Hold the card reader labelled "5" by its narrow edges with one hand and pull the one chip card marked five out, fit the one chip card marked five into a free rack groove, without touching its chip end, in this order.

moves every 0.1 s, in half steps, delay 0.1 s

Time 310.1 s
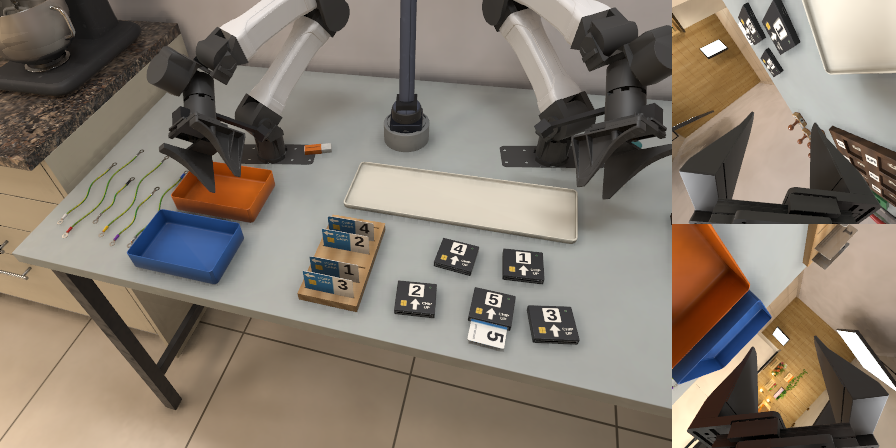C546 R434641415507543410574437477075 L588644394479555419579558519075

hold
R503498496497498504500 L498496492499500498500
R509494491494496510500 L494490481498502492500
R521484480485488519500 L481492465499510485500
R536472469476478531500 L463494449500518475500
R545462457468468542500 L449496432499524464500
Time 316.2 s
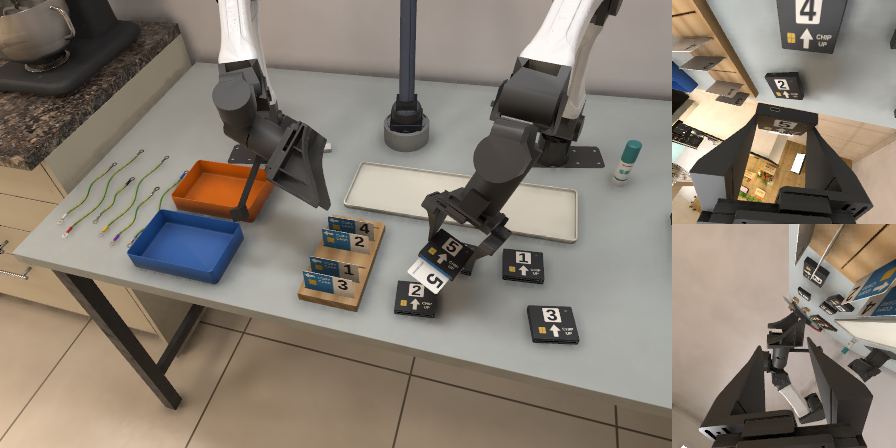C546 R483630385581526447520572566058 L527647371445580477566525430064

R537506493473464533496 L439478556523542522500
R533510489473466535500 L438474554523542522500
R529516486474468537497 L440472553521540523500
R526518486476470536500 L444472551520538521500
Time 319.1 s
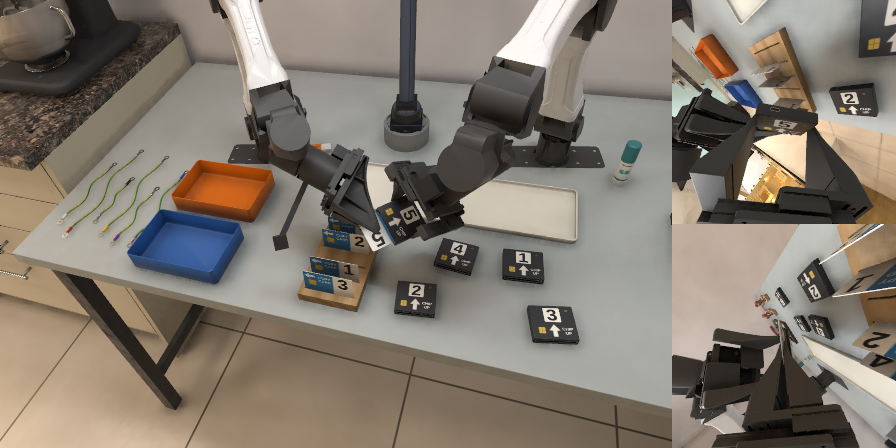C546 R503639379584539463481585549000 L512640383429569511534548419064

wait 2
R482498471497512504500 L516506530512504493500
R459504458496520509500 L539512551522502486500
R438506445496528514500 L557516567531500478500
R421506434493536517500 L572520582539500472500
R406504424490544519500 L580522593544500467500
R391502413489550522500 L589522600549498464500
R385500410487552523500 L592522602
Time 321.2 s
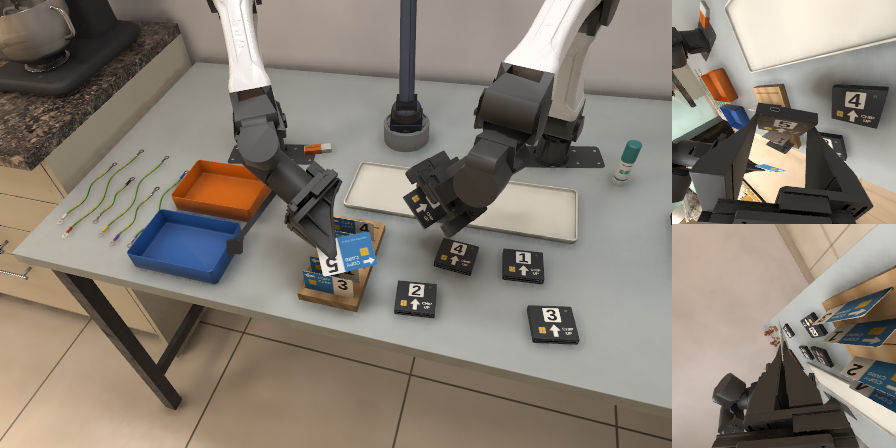C546 R485640368570545445484585550000 L525644396440575526544559432064

R494488494503506501500 L513498495496496497500
R493484504510510497500 L512506484491492496500
R489484513520516496500 L515510474487488493500
R484482520530520493500 L521512463482482492500
R477478524536524492500 L525512450476478490500
R473476526540528490500 L529510441469472489500
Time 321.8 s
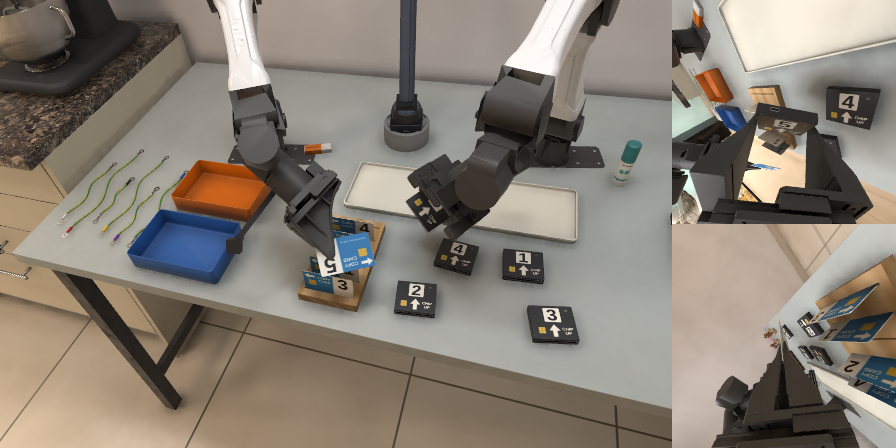C546 R484641369569549446486581556000 L526647395441577524547557432064

R472480531543528490500 L532508433466470489500
R473492535547530490500 L531508428464468488500
R473506538553530492500 L531508426463468486500
R474516537557528492500 L531510424463466486500
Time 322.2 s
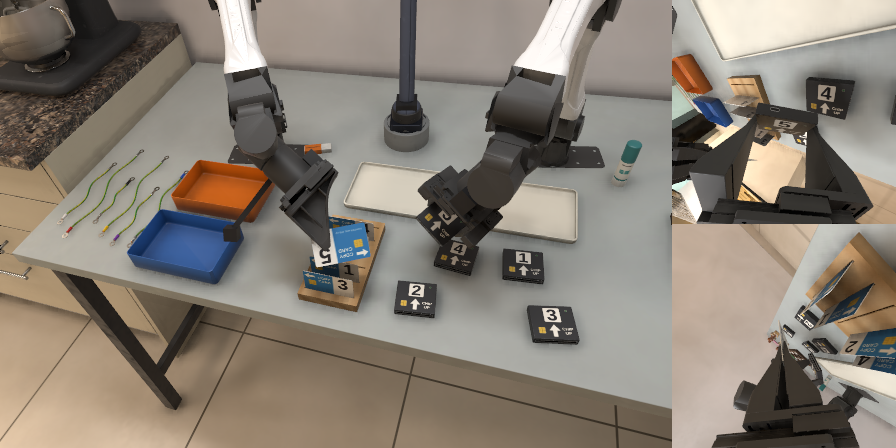C546 R482639372567554449496571570000 L530650389444582511557547433064

R478514539558528489500 L531510424463466486500
R482512542559526486500 L534508420463466486500
R484514545559526486500 L536506419461464487500
R486516549561524487500 L536504419461464487500
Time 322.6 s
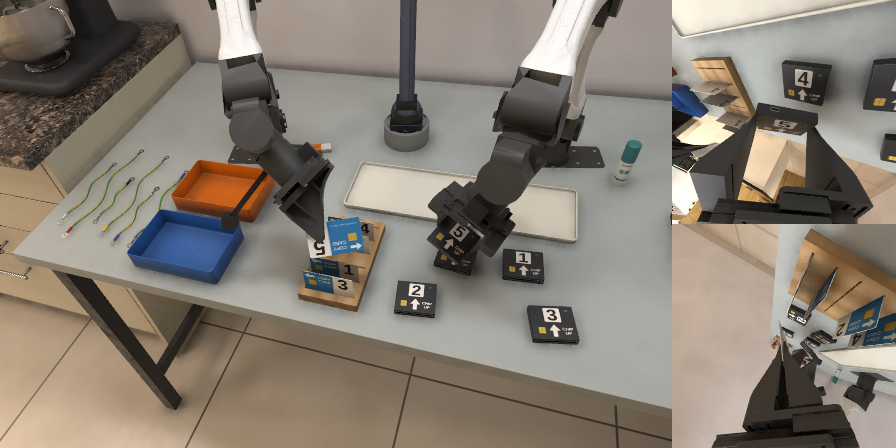C546 R480639376564561454507555583000 L534653382451587494568534435064

R486514549561524487500 L537502421461464487500
R486510546559524486500 L537504421460464485500
R486506546559524486500 L538516423462466484500
R487508548559526486500 L540526423465466482500
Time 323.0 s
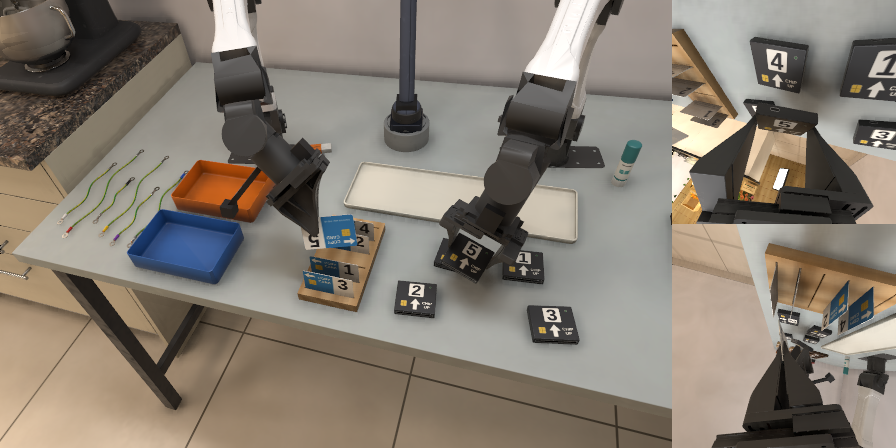C546 R477641381563568462519534592000 L539657374459589477578521441064

R491512546559526486500 L540528423466464484500
R494522544556524486500 L539530422466464484500
R504556537547522490500 L536542428467468486500
R514586526537516496500 L530558438473472488500
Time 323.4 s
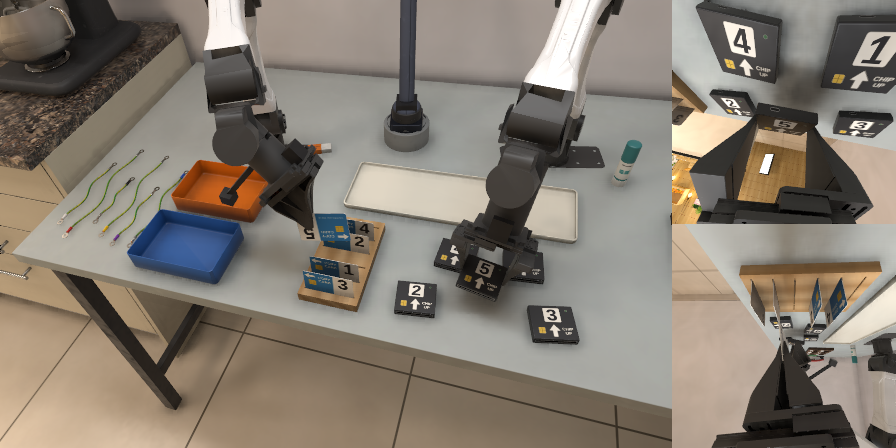C546 R475642386562573471531512595000 L544661367470588462586507449064

R520594516524512498500 L524568453
R520592512 L519566464485482494500
R517570502 L512552473
R512542489 L510536476
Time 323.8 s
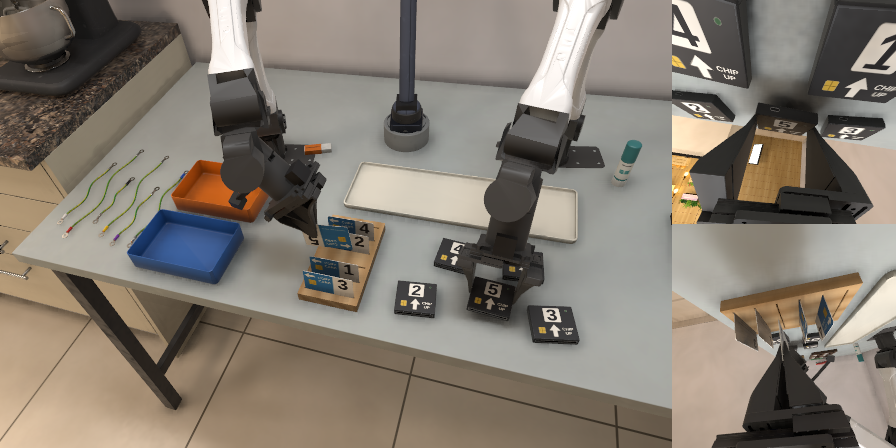C546 R477653390562575479536496593000 L547668362479585453590498456064

R508524482 L506526478
R506520485
hold
hold
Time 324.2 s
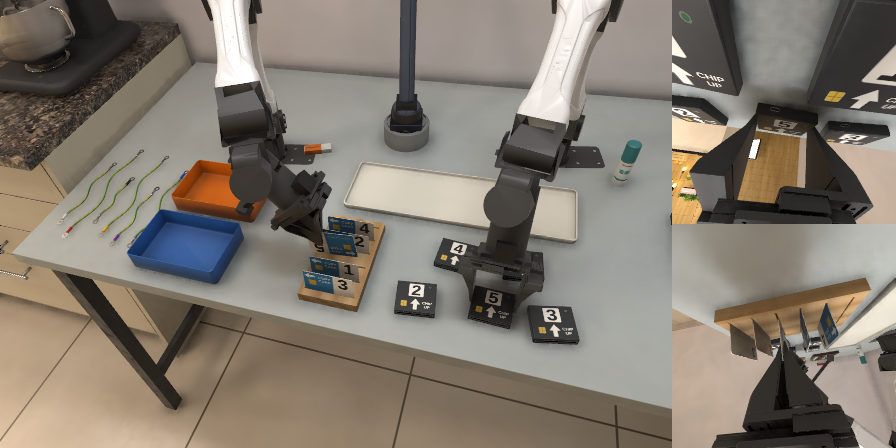C546 R479655389563574478537497593000 L547670359479583449591497458064

hold
hold
R507528501 L510524497501494497511
R513532500505502502500
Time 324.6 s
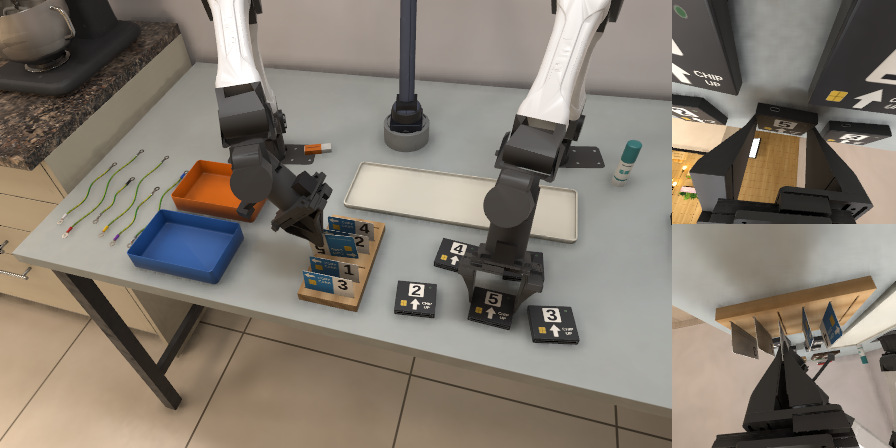C546 R479655388563574477537498593000 L546670359479583448591497458066

R517534498
R514534497
hold
R504524498
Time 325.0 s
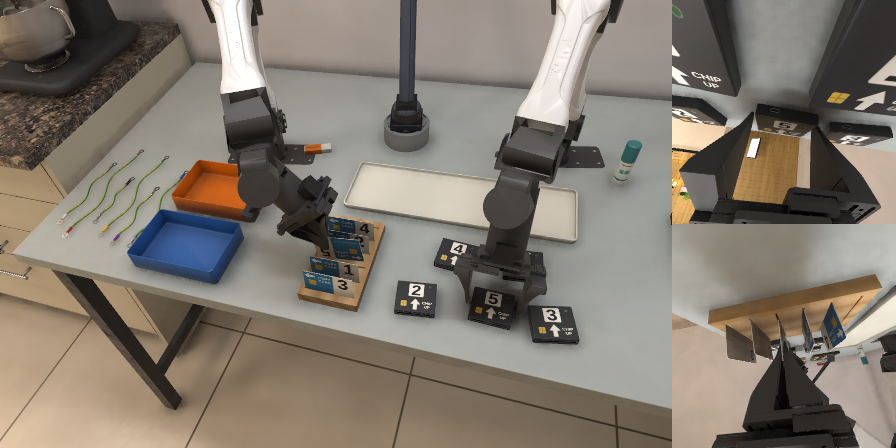C546 R481657387563574478537496593000 L546670359479583448591497458075

hold
hold
R499524503 L512504514503496496500
R499528503505502504500 L515490528504498495500
R497530504 L519470540
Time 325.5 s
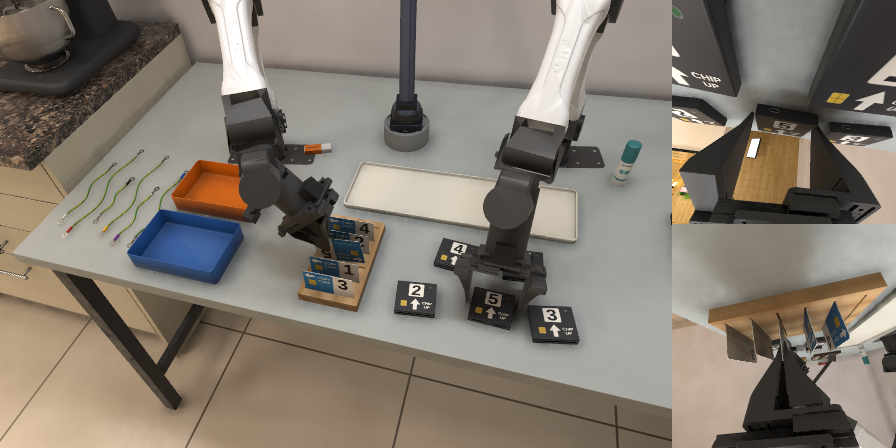C546 R481657387564574477537497593000 L546671359479583448591497458075

R496534505507502505500 L526448552
R496534505 L536424558504500498500
R496534505507502505500 L541408559503502501500
R495526503503498505500 L540402553503502501500
